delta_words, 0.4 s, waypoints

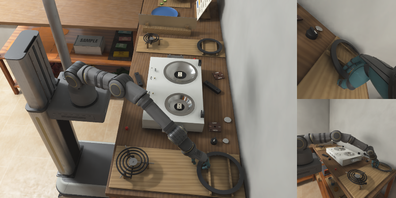R 224 1110 607, 4 100 -1, 93 -4 -36, 30, tips 13 18 104, 17 60 105, 3 61 106. Base. Camera 1140, 0 74 67, 100 0 0

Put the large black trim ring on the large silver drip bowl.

R close 17t501511498i502493499m500493498
